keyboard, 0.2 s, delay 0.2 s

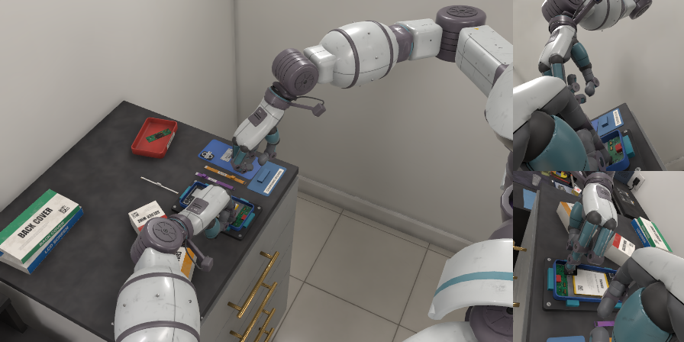R 1 936 886, 0 100 0, -85 0 -52, 5, tips 25 40 133, 27 76 135, 9 54 93. L -59 981 766, 31 86 41, -37 50 -78, 0, tips 30 -55 100, 26 -58 153, 8 -54 93. Base. Camera 1911, 0 73 68, 100 0 0

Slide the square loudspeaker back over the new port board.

R> x1 L> d2 index 0 4 -2
